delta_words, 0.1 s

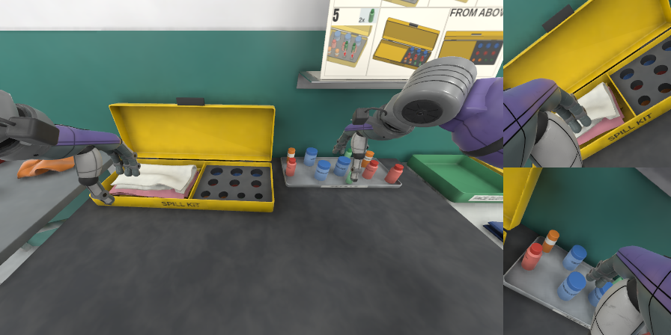R 246 258 355, 0 100 0, 9 0 100, 96, tips 15 -12 123, 24 106 124, 6 106 125, -10 40 66. L -253 224 238, 0 100 0, -1 0 -100, 60, tips 15 -9 124, 21 -84 125, 4 -84 125, -13 -85 121. Base. Head 0 38. Camera 416, 0 62 79, 100 0 0

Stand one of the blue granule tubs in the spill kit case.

R down 6 away 12t500506502i500496501m500498500r500500501 L open 1t500500500i500500500m500500500r500500500
